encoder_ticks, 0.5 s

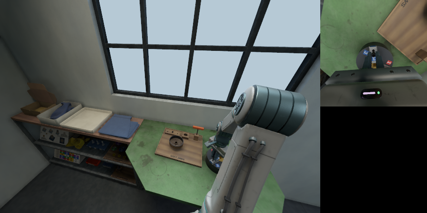R joints 46 21 10 123 -6 36 42, 389 -248 110, 1 0 -100, 96 28 1, 11. Torso joints 522. Base. Camera 12 137 735, 84 -13 -53, -15 -99 0
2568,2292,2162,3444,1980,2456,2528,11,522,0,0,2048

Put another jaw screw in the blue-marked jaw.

2565,2305,2157,3450,1977,2436,2530,0,522,0,0,2048
